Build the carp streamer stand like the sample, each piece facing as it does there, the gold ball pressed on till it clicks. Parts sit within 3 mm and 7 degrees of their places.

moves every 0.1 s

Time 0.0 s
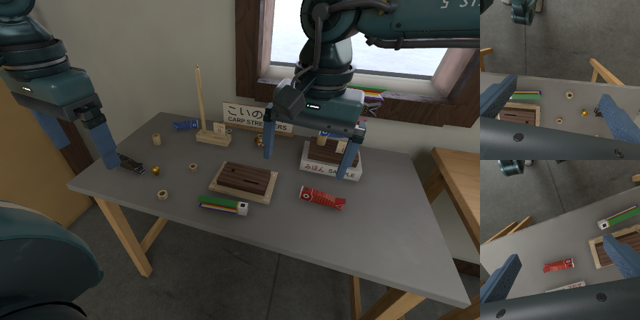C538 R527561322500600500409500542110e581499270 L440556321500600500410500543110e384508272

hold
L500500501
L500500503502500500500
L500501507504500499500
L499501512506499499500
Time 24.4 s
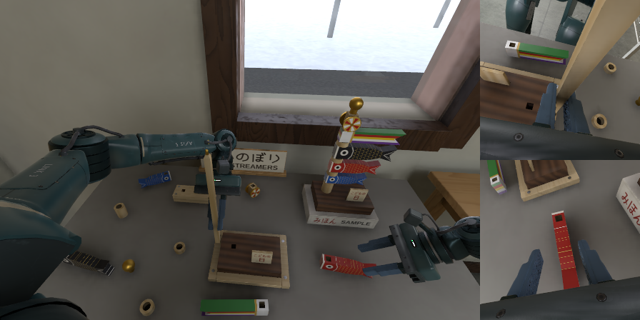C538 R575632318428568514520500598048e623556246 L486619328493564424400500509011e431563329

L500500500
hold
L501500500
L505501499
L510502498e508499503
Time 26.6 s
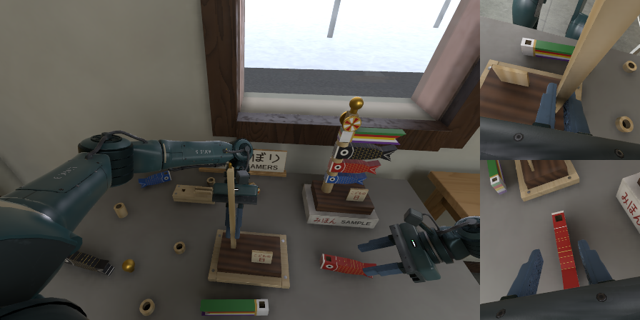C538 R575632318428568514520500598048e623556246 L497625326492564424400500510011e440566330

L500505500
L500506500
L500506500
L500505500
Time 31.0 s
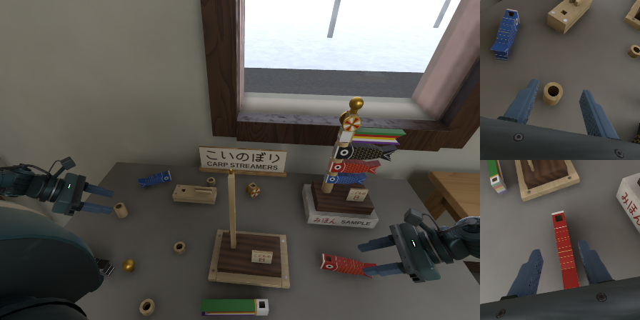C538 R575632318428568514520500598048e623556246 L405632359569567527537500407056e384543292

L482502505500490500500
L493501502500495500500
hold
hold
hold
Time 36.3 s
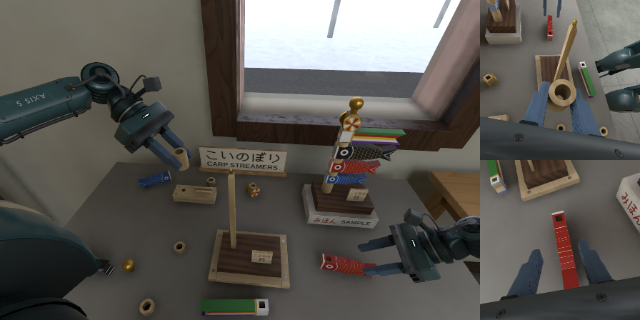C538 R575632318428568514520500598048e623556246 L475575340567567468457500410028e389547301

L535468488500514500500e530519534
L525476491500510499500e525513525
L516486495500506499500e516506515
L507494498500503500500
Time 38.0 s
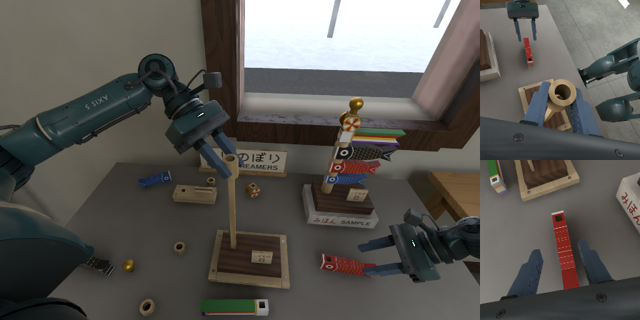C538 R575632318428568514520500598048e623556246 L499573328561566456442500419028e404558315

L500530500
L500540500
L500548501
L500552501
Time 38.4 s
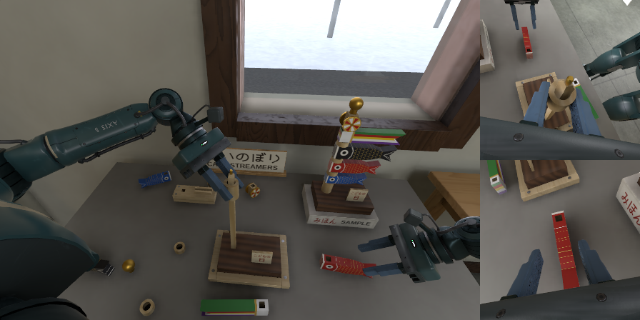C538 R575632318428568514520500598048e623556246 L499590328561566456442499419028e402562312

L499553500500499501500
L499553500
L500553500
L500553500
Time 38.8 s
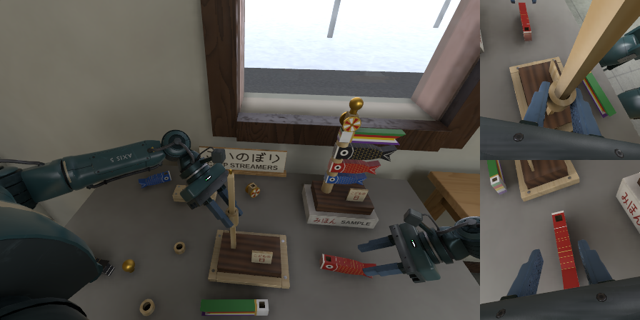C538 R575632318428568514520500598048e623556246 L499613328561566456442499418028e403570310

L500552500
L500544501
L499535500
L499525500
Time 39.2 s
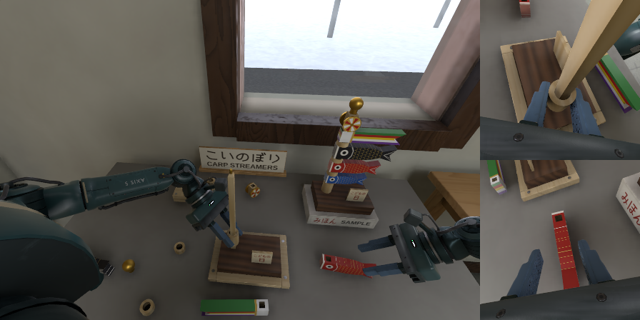C538 R575632318428568514520500598048e623556246 L499633327561566456442499418028e407577308

L500517500
L500509500
hold
hold
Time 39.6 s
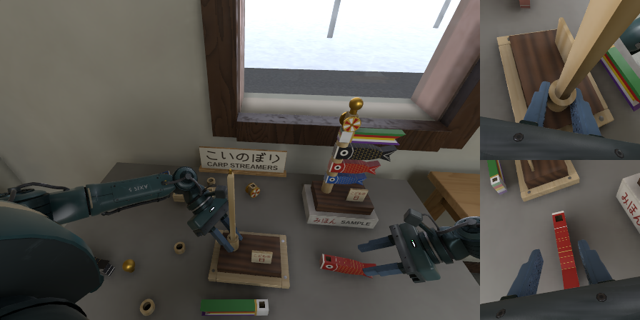C538 R575632318428568514520500598048e623556246 L499637328561566456442500418028e408579308

L500502500500500501500
hold
L500500500500500500500
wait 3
L500500500500500500517
hold
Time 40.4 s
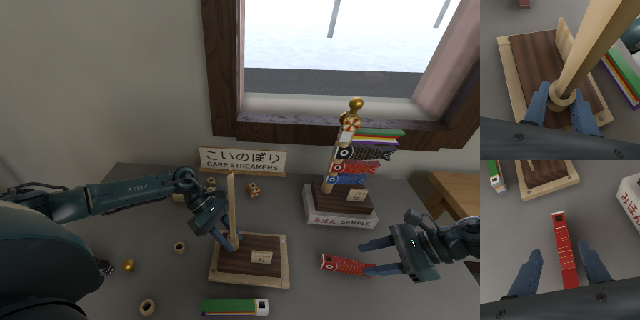C538 R575632318428568514520500598048e623556246 L499637327561566456442500419031e408579308

hold
hold
hold
L496496503
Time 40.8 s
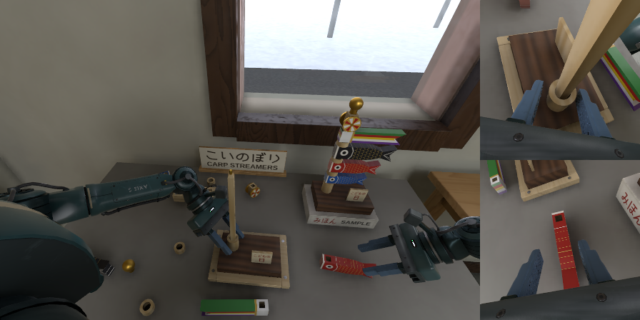C538 R575632318428568514520500598048e623556246 L499637327561566456442500419045e408579308

L490491507500500501500
L481484515501495502500
L475479522502489502503
L474485525502479504500
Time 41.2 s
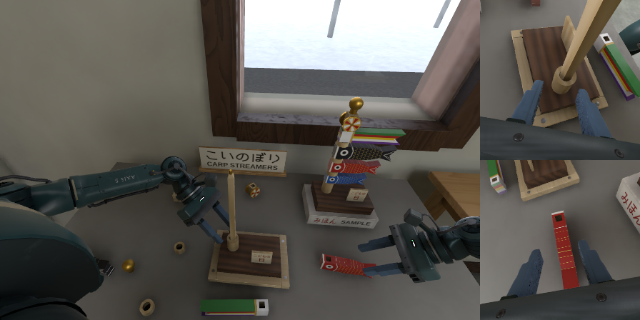C538 R575632318428568514520500598048e623556246 L492631334563568462449500414045e402573307

L476495526503469508500
L478501525503464509500
L478502525502463509500
L477502524500463509500
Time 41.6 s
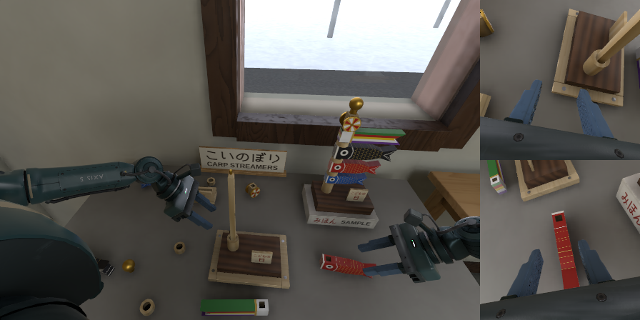C538 R575632318428568514520500598048e623556246 L481630345563578498498500400048e392561301

L477501523498464509500
L476502522496464509500
L475502522495463509500
L474502521495462508500
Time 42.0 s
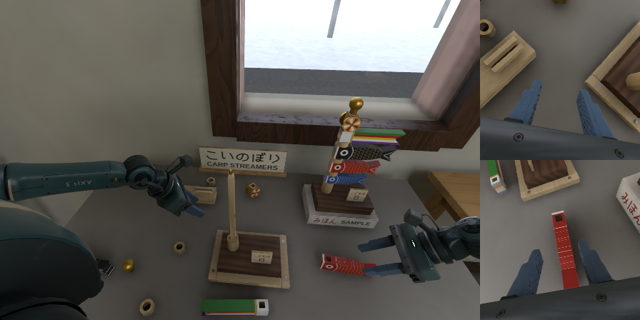C538 R575632318428568514520500598048e623556246 L471631354544586525551499414048e390556300

L474502521494462507500
L474502519492462506500
L473502519491462505500
L474502518491462504500
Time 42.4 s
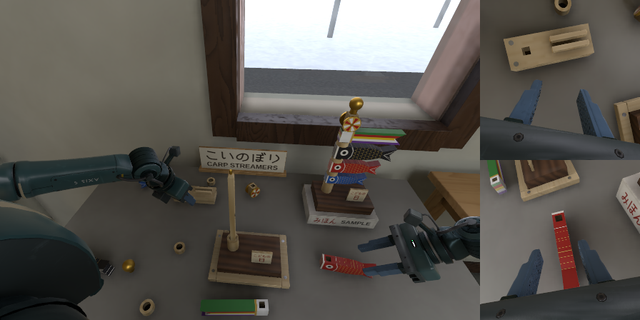C538 R575632318428568514520500598048e623556246 L459632363517593533590499456048e392559302

L475502517490462503500
L475502516490462502500
L476502515490462500500
L477502515490463498500
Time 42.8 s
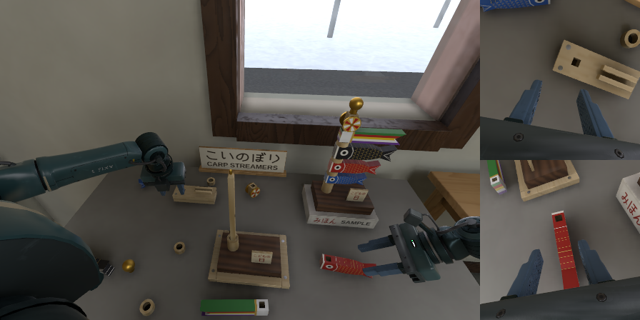C538 R575632318428568514520500598048e623556246 L448632371498597522599499513048e397565306

L477502515490463497500
L478501516491463496500
L479501516491463495500
L480501516492463493500
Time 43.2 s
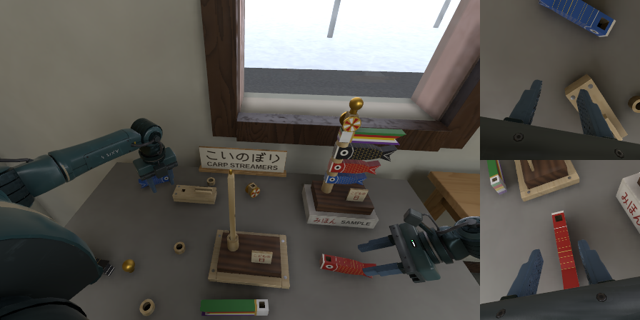C538 R575632318428568514520500598048e623556246 L438633377496600505576500565048e403568310

L480501516494463492500
L480501517495463492500
L481501518496463491500
L481500518498463490500
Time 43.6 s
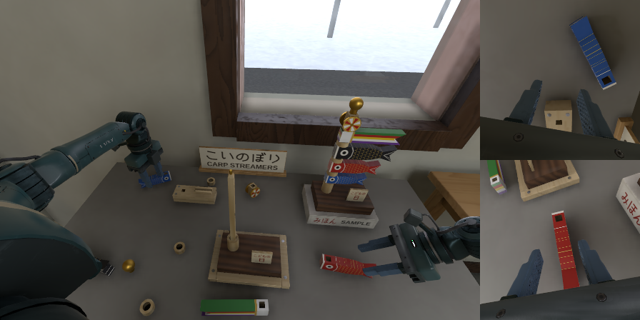C538 R575632318428568514520500598048e623556246 L429633385508600498529500596048e408570314

L480500519499464490500
L481500520500465491500
L483500519501466491500
L485500515502473493500
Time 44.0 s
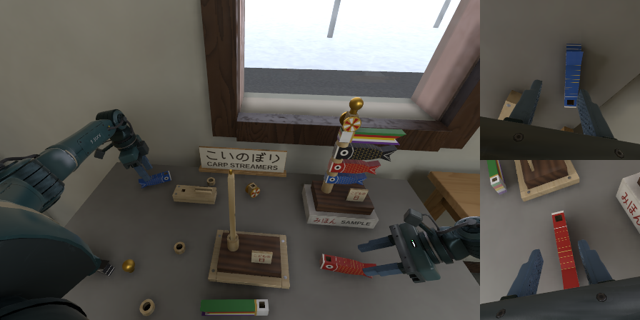C539 R575632318428568514520500598048e623556246 L421633393522597506474500597048e410570316

L489500510502482496500
L494500505501491498500
L498500502
hold
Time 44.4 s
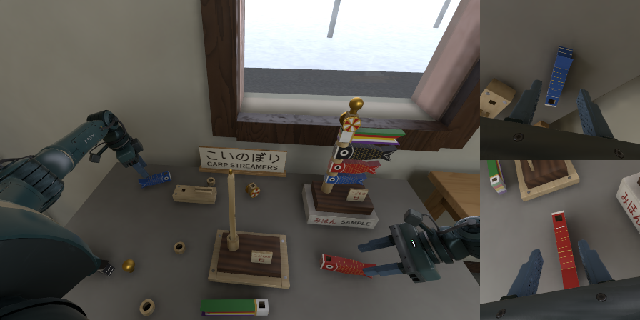C538 R575632318428568514520500598048e623556246 L418633396525596511458500591048e410570316

hold
L502507500
L504515500500501500500
L506522501500502500500
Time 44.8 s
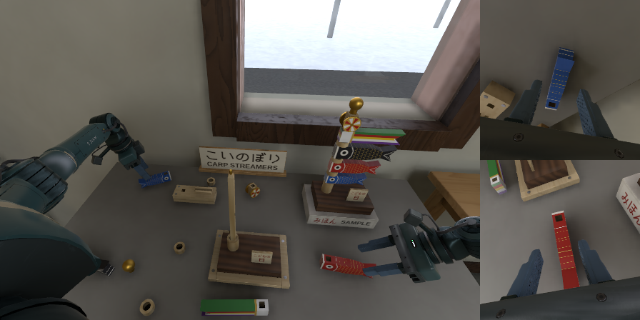C538 R575632318428568514520500598048e623556246 L419637396525596511459500591048e412571316

L506526501
L505523501
L503517501
L501508501
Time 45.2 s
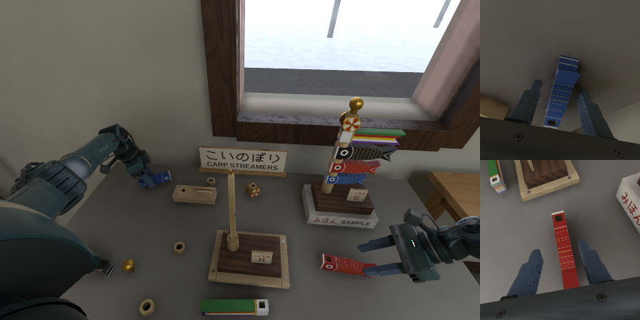C538 R575632318428568514520500598048e623556246 L421646397525596511460500592048e418573319

L500503500
hold
L500500500500500501460
L500500500500500500460
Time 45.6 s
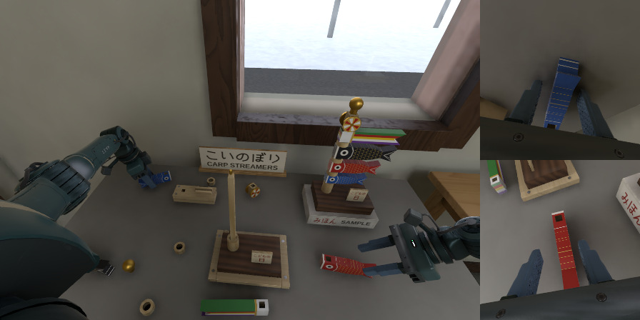C538 R575632318428568514520500598048e623556246 L421647397525596511460500592044e419573319

L500500500500500500460
L500499500500500500465
hold
hold
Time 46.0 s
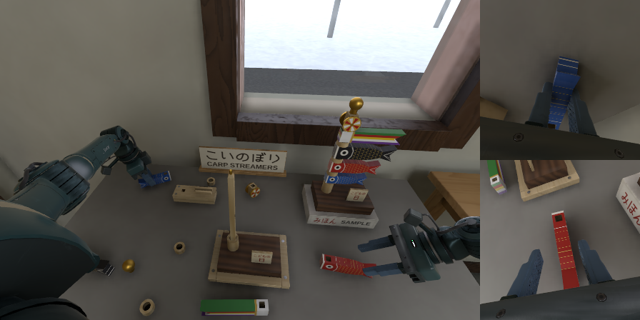C538 R575632318428568514520500598048e623556246 L421647397525596511460500592021e419573319

hold
hold
L500492500
L501482500500501500500
L504470497500505500500
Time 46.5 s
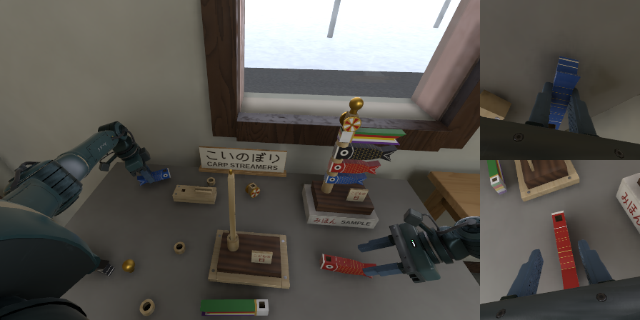C538 R575632318428568514520500598048e623556246 L422641397525596511461500592021e416572318

L509462494500511500500
L518462487500522500500
L526467480500532500500
L529472477500536500500
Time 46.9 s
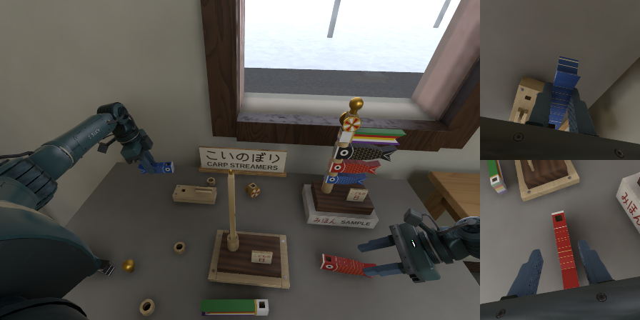C538 R575632318428568514520500598048e623556246 L430626390527596501498499600021e408568315

L529475477500538500500
L529476477500539500500
L529476477499538500500
L529476477499538500500
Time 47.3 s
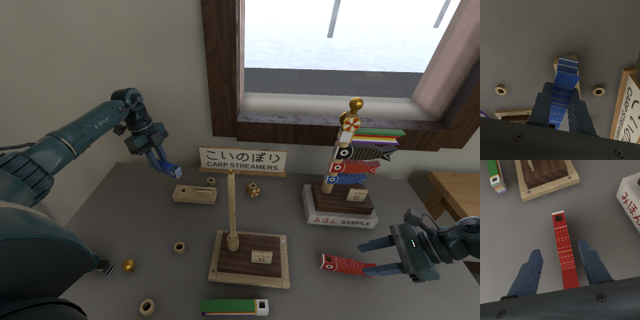C538 R575632318428568514520500598048e623556246 L443615380522596486554500584021e408566315

L528477477500538500500
L528476478500538500500
L528476478499538500500e509490510
L528476479499537500500e507481511
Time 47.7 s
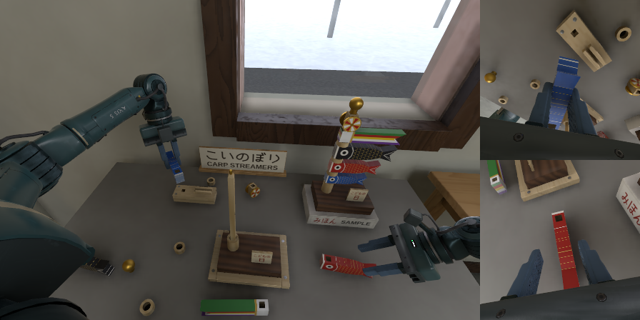C538 R575632318428568514520500598048e623556246 L455604370510596475592500540021e411563319

L527476479500537500500e506476511
L526476479500538500500e507473511
L526476479500538500500e510472512
L527475480500537500500e512472511
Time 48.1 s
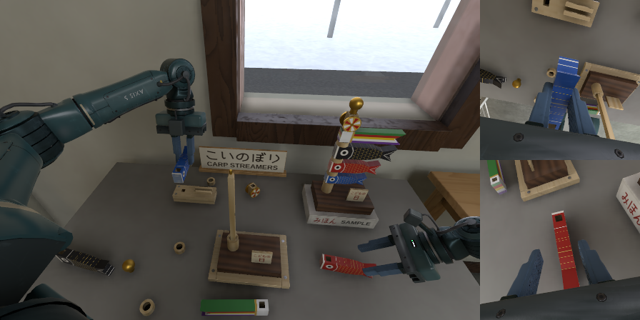C538 R575632318428568514520500598048e623556246 L467594361495596474599501483021e414551324

L528476480499537500500e515470511
L528476480499537500500e516469511
L527476481500538500500e518468508
L527476481500538500500e521464507
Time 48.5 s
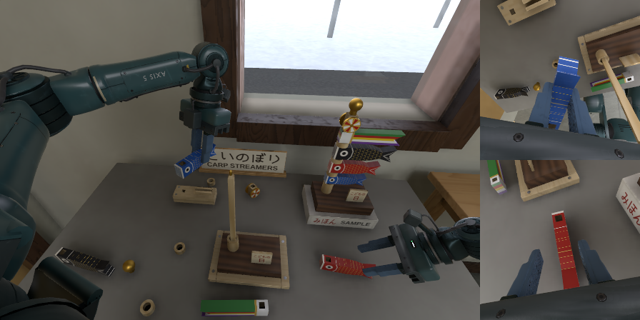C538 R575633318428568514520500598048e623556246 L479583352481596480573501432021e421538329

L528476481500538499500e522460504
L528475482500537499500e523459501
L528475482500537500500e524462499
L527477483500536500500e524469498
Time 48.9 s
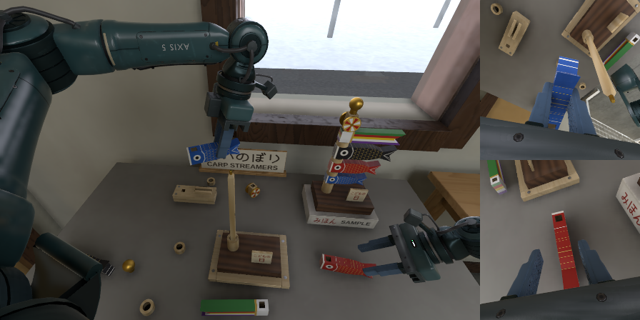C538 R575632318428568514520500598048e623556246 L491572344473596494524500403021e432520329

L525479484500533500500e521475497
L519484488500524500500e515480496
L512490493500515500500e509487497
L505496497500507500500
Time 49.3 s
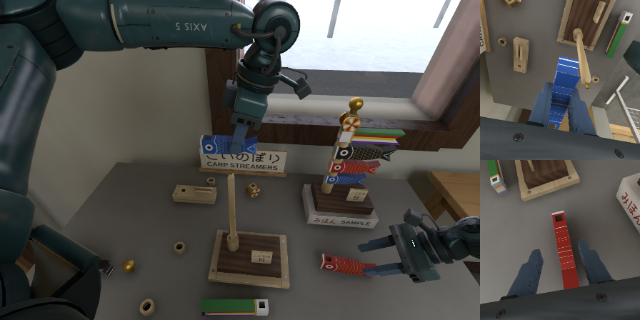C538 R575632318428568514520500598048e623556246 L498566340472596502492500400021e439511328

hold
hold
L501500500
L506500495
L512501488
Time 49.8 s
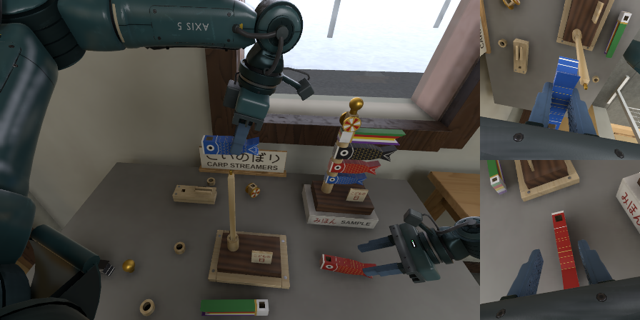C538 R575632318428568514520500598048e623556246 L499566339472596502492500400021e440511328

L518502480
L521504476
L518508480
L512513486
